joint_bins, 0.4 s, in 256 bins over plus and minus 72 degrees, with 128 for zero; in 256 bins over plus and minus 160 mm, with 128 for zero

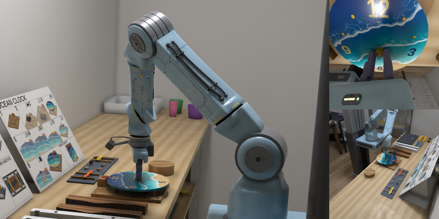R joints 9 44 -41 116 37 45 72, 414 -283 57, 0 1 -100, 24 -97 -1, 19. Torso joints 507. Base. Camera 118 1311 534, 14 -98 -17, -99 -15 5

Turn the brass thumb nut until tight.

122 133 117 129 136 136 157 0 128 128 128 128
